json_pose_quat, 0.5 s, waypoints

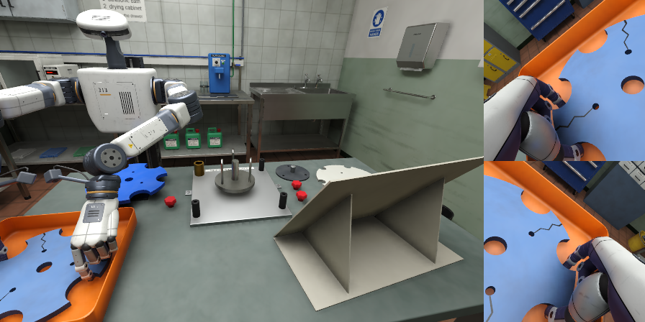R 774 -96 6, 0 3 -100, 100 0 0, 39, tips 15 10 124, 15 82 126, 6 45 62, -10 43 56, -22 42 51. L 773 112 6, 0 -4 -100, -100 0 0, 38, tips 15 -11 125, 15 -83 126, 6 -45 62, -10 -43 56, -22 -42 51. Base. Camera 1154 358 420, -89 17 -44, 17 99 3
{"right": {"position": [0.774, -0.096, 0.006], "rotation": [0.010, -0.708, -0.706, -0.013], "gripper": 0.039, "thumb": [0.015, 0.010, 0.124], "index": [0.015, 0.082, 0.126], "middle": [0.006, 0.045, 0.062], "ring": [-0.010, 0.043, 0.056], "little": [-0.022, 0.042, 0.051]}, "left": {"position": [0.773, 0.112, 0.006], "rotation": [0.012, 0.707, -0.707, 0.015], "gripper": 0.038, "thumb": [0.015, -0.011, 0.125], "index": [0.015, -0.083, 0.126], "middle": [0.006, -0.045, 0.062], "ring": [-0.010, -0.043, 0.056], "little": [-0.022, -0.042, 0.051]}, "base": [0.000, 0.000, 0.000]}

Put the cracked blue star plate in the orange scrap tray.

{"right": {"position": [0.774, -0.096, 0.012], "rotation": [0.011, -0.708, -0.706, -0.012], "gripper": 0.045, "thumb": [0.015, 0.005, 0.124], "index": [0.015, 0.087, 0.125], "middle": [0.006, 0.044, 0.063], "ring": [-0.011, 0.042, 0.056], "little": [-0.021, 0.041, 0.051]}, "left": {"position": [0.773, 0.112, 0.010], "gripper": 0.044, "thumb": [0.015, -0.006, 0.125], "index": [0.015, -0.087, 0.126], "middle": [0.006, -0.044, 0.063], "ring": [-0.009, -0.041, 0.057], "little": [-0.021, -0.042, 0.051]}}
